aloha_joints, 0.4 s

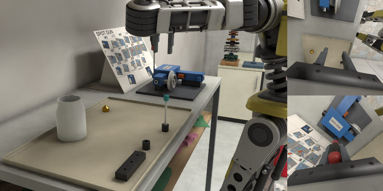R joints 105 -7 -104 46 111 -90 159, 526 47 229, -1 -1 -100, -96 29 0, 29. L joints 83 63 -66 129 99 -106 -8, 329 231 223, 0 0 -100, -97 -26 0, 46. Torso joints 467. Base. Camera -328 1050 391, 64 -70 -31, -74 -68 1
[1.448, 1.092, -1.149, 2.255, 1.724, -1.847, -0.139, 0.42, 1.838, -0.130, -1.810, 0.806, 1.944, -1.577, 2.768, 0.26, 0.467, 0.000, 0.000, 0.000]

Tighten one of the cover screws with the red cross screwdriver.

[1.449, 1.091, -1.148, 2.255, 1.725, -1.848, -0.138, 0.42, 1.826, -0.119, -1.763, 0.819, 1.901, -1.592, 1.930, 0.17, 0.467, 0.000, 0.000, 0.000]
